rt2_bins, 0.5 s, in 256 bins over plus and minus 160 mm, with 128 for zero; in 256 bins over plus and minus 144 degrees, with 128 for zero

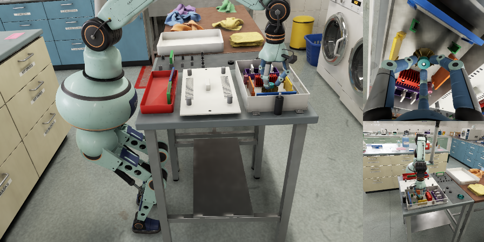R 571 -174 45, 0 0 -100, -100 10 0, 30, tips 0 -23 147, 20 12 147, -20 12 147. Base. Camera 276 -1119 513, -3 84 -54, 100 -1 -7

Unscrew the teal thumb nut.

0 128 128 127 128 128 128 245 128 140 124 114 120 122 141 121 123 128 128 128
